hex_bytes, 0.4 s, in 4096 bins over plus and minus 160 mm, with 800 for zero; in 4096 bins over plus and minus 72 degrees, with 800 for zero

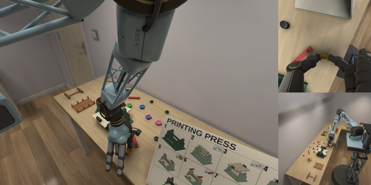R -79 605 400, 16 98 -8, -43 0 -90, 22, tips 0 -25 175, 30 112 167, 0 20 178, -30 112 167. Base. Camera 640, -2 56 83, 100 3 0

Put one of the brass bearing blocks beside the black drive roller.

81F7604408227EB723F458008008008007C78268008008008007C282A800800800
